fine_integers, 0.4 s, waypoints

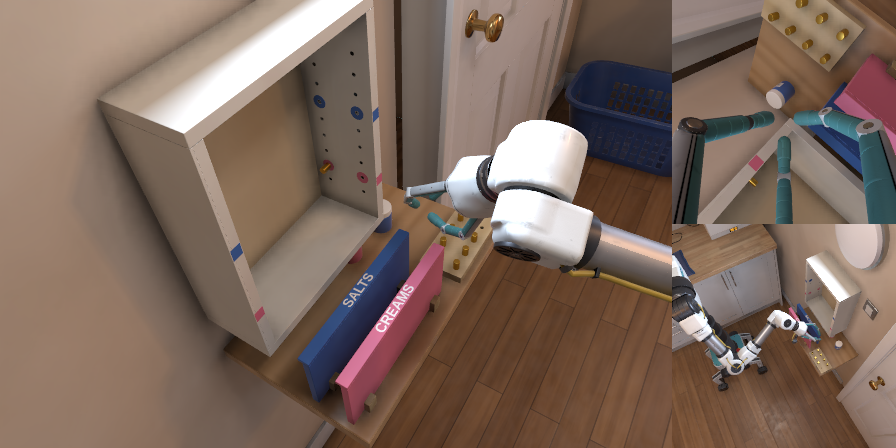R 625 -432 177, 61 -26 -75, 0 94 -33, 25, tips 0 -19 200, 16 10 200, -16 9 200. Base. Camera 326 82 759, 49 -49 -72, -77 -62 -10
62523,-43230,17684,-1427,24535,-4136,2458,0,-1881,19991,1617,966,19958,-1580,947,19980,0,0,0

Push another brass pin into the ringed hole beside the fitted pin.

58821,-51715,12566,1138,24885,1394,2474,0,-1918,19986,1629,991,19951,-1651,947,19987,0,4,0
